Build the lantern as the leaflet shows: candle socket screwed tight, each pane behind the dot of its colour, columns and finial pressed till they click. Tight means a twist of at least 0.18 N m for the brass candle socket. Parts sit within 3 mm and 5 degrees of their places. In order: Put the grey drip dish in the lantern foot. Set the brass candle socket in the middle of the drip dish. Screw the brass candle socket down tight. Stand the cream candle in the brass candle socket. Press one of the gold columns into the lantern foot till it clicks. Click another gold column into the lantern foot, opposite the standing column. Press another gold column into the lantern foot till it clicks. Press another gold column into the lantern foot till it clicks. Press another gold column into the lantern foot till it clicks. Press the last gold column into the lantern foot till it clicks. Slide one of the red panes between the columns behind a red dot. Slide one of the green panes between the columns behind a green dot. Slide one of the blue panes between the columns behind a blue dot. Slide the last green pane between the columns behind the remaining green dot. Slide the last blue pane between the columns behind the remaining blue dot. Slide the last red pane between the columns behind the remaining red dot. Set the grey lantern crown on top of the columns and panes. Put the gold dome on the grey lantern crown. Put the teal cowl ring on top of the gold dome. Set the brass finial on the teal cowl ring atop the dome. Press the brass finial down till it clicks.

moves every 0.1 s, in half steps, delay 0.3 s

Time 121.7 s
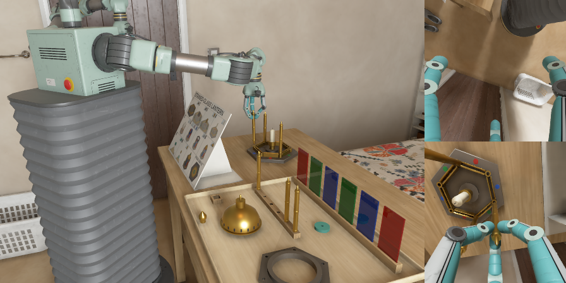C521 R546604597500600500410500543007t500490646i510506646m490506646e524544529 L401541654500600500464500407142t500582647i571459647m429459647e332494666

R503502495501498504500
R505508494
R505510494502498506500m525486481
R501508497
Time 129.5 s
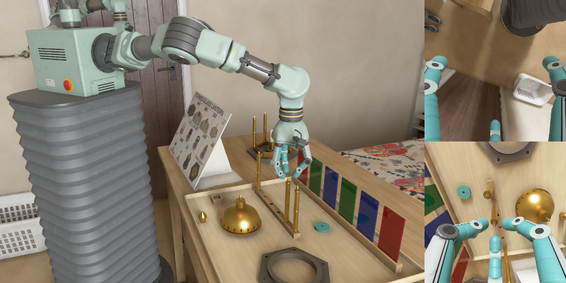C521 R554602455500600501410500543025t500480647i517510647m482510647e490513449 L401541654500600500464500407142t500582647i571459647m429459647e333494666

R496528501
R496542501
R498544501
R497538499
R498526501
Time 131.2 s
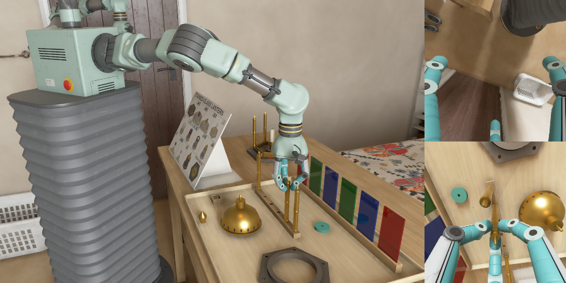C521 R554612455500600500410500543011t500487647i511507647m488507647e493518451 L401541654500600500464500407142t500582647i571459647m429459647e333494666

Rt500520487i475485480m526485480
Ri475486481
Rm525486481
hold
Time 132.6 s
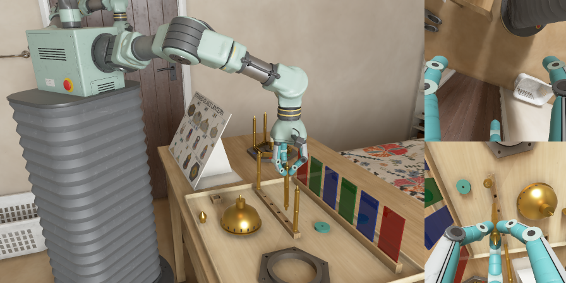C521 R554601461500600500410500543007t500489646i509505646m490506646e490513450 L401541654500600500464500407142t500582647i571459647m429459647e332494666

R495496638
R493498638
R493496638
R493498638
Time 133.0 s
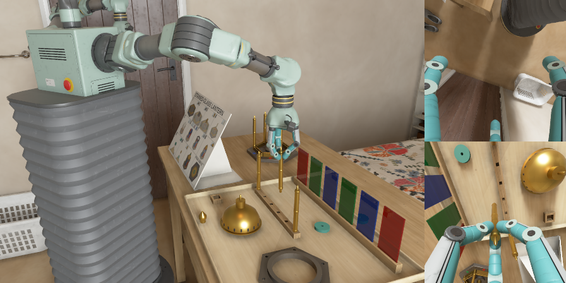C521 R554600486500600500410500543007t500489646i509505646m490506646e497514456 L401541654500600500464500407142t500582647i571459647m429459647e333494666

R495496638
R495498638
R495496638
R493496638
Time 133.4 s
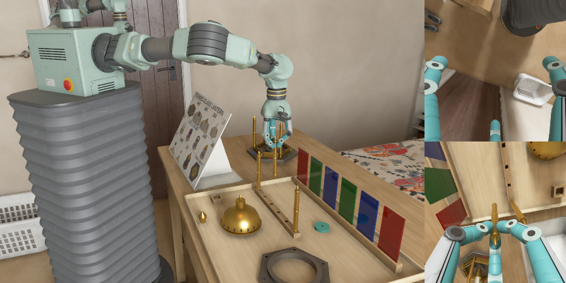C521 R553600509500600500410500543007t500489646i509505646m490506646e506519464 L401541654500600500464500407142t500582647i571459647m429459647e332494666

R493496638
R493496638
R493498638e546550607
R495498638
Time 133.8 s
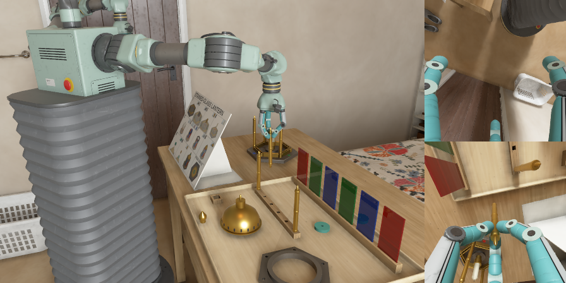C521 R553600530500600500410500543007t500489646i509505646m490506646e513525473 L401541654500600500464500407142t500582647i571459647m429459647e333494666

R495496638
R494496636
R494500628
R493512597
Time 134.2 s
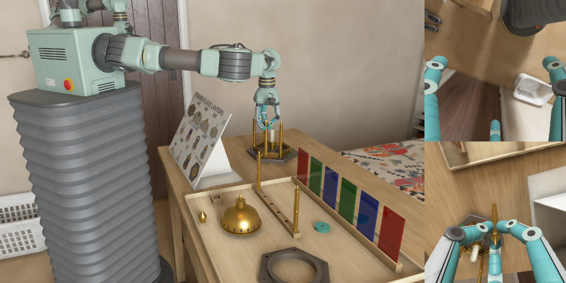C521 R553600556500600500410500543007t500489646i509505646m489506646e522535495 L401541654500600500464500407142t500582647i571459647m429459647e332494666

R494522561
R495520525
hold
R498500501
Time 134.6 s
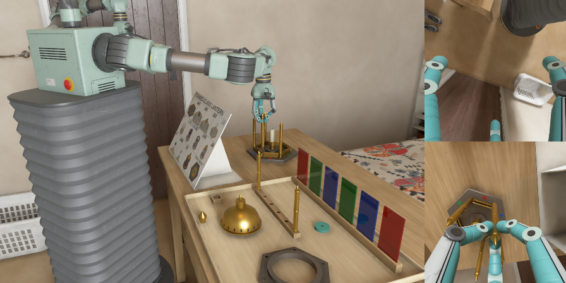C521 R552601576500600500410500543007t500489646i509505646m489506646e525540511 L401541655500600500464500407142t500582647i571459647m429459647e332494666

hold
hold
hold
hold
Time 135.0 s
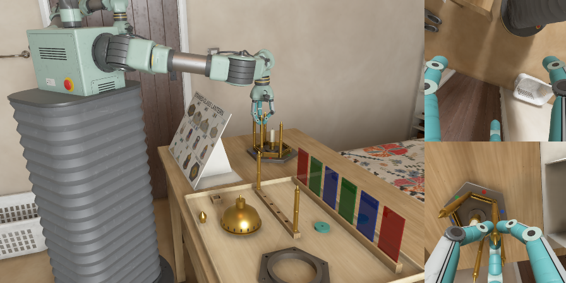C521 R552604578500600500410500543007t500489646i509505646m489506646e525541512 L401541654500600500464500407142t500582647i571459647m429459647e332494666

R499500496
R499504496503498501500
R499508496503498503500
R499510498
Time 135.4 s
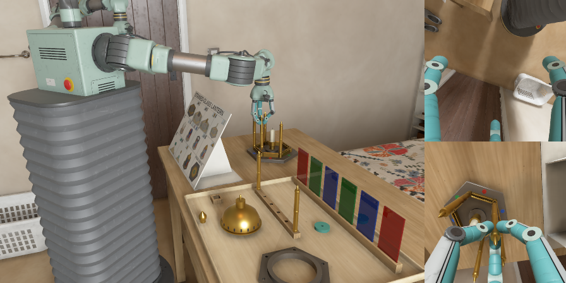C521 R552604578500600500410500543007t500489646i509505646m489506646e525541512 L401541654500600500464500407142t500582647i571459647m429459647e332494666

hold
R497502499
hold
hold
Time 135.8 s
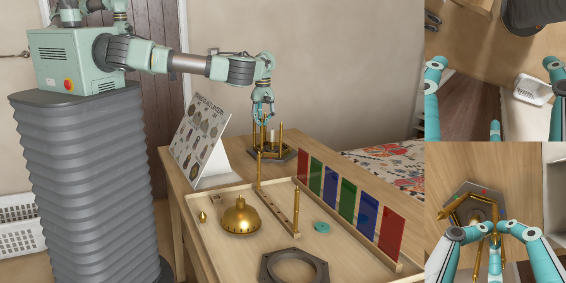C521 R552605577499600501409498542007t500489646i509505646m489506646e525542512 L401541654500600500464500407142t500582647i571459647m429459647e332494666

R496496499
R494496500500502500500t500518489i475487481
hold
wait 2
R497500499
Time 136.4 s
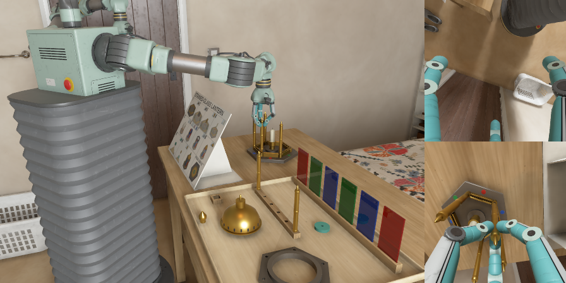C521 R552606577498600502409498542007t500489646i509505646m489506646e525542512 L401541654500600500464500407142t500582647i571459647m429459647e332494666

R497502499500498500500
R497508499
R497512499
R497514499
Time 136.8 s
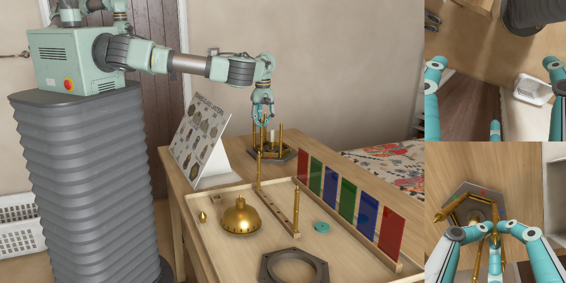C521 R552607577498600502410498543007t500489646i509505646m489506646e525542512 L401541654500600500464500407142t500582647i571459647m429459647e332494666

R497514499
R496512499
R496508499
R496506499
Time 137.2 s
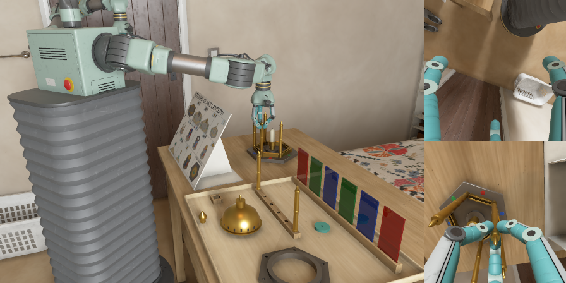C521 R552609577498600501409498542007t500489646i509505646m489506646e524543512 L401541654500600500464500407142t500582647i571459647m429459647e332494666

hold
R496502499
R496498499
R496496499
R497494499
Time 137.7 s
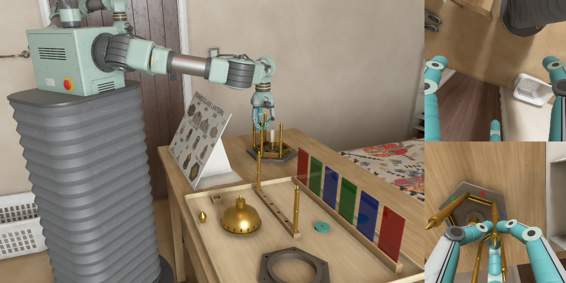C521 R552610577499600502409498542006t500489646i509505646m489506646e524544512 L401541654500600500464500407142t500582647i571459647m429459647e333494666

hold
R496494499
hold
hold
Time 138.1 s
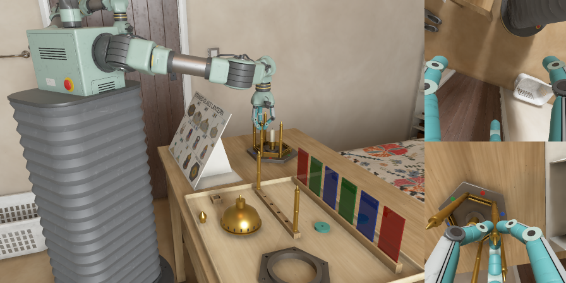C521 R552610577498600501409498542007t500489646i509505646m489506646e524543512 L401541654500600500464500407142t500582647i571459647m429459647e333494666

Rt499514492i481490487m520489486
R496496499t500505497i493496496m507496496
Rt500499500i501500500m499500500
Rt500498500i502501500m499501500
Rt500497500i502502500m498502500
Rt500497500i503502500m497502500
Rt500494500i506504500m495504500
Rt500496500m496503500
Rt500497500
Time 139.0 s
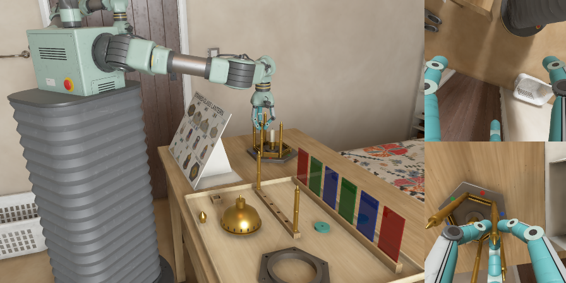C521 R552609577498600502409498542013t500485646i512506646m487507647e524543512 L401541654500600500464500407142t500582647i571459647m429459647e332494666

R497488499
R497470499
R497452499
R497440499
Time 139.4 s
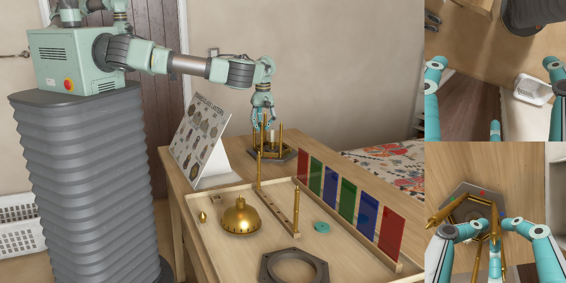C521 R552609577498600501409498542024t500480646i517510646m483510646e524543512 L401541654500600500464500407142t500582647i571459647m429459647e332494666

R497434484
R499430458
R501440424
R503462394
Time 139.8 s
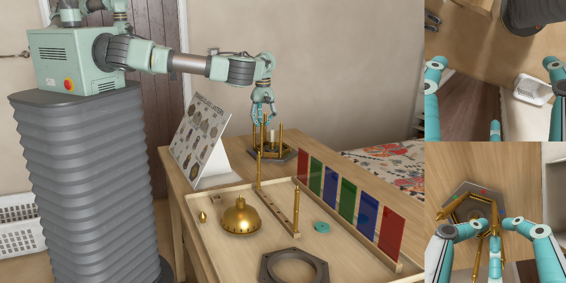C521 R552602577498600502409498542025t500480646i517510646m482510647e525540511 L401541654500600500464500407142t500582647i571459647m429459647e332494666

R502486374
R502498365
R503502363
R503502363498500501500
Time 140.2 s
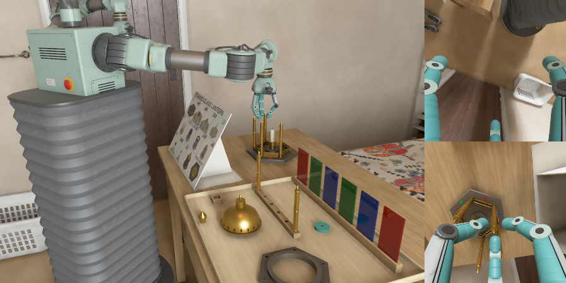C521 R553594568498600502409498542025t500480646i517510646m482510647e524535502 L401541654500600500464500407142t500582647i571459647m429459647e332494666

R504502365
R502502365
R501502363
R503502363499500498500
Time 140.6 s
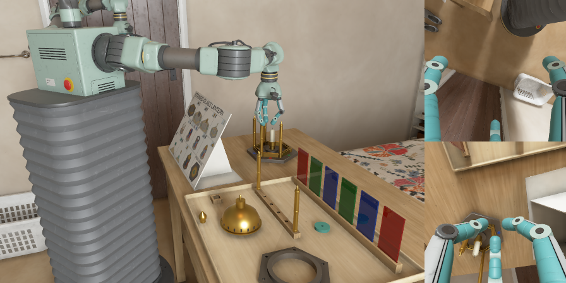C521 R554595542498600501409498542025t500480646i517510646m482510647e516529480 L401541654500600500464500407142t500582647i571459647m429459647e332494666

R503502363e449464430
R503502363
R503502363
R503502363
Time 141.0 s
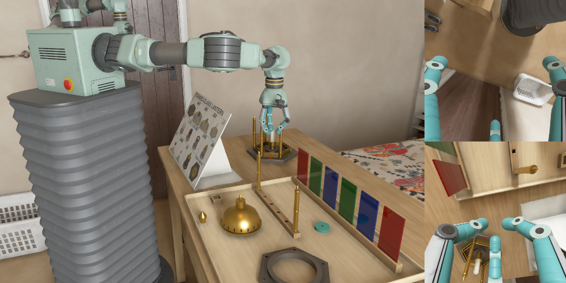C521 R555596520499600501409498542025t500480646i517510646m482510647e508521467 L401541654500600500464500407142t500582647i571459647m429459647e332494666

R503502363
R503502363
R503502363e463486468
R503502363497500499500e468494472
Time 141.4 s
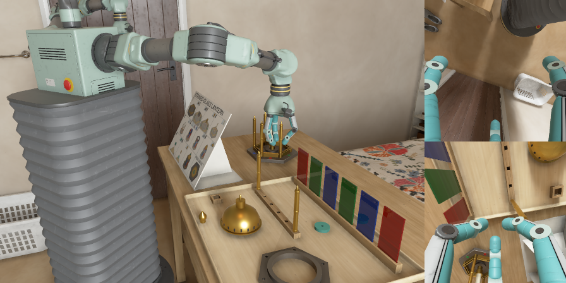C521 R556597497499600501409499542025t500480646i517510646m482510647e500516458 L401541654500600500464500407142t500582647i571459647m429459647e332494666

R504502365e474502477
R504502365
R502502365
R502502367
